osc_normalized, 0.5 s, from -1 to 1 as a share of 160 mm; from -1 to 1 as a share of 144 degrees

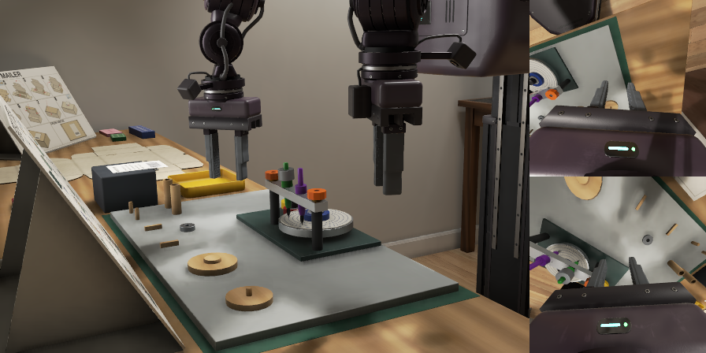R 509 -50 118, -1 0 -100, 63 -78 0, 40. L 434 291 163, 1 0 -100, 35 94 0, 34. Base. Camera 861 902 342, -39 -89 -23, -91 41 -3

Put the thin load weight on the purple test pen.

[0.345, -0.317, -0.407, 0.001, -0.001, 0.045, 0.27, 0.000, 0.000, 0.000, 0.000, 0.000, 0.000, 0.37, 0.000, 0.000, 0.000]
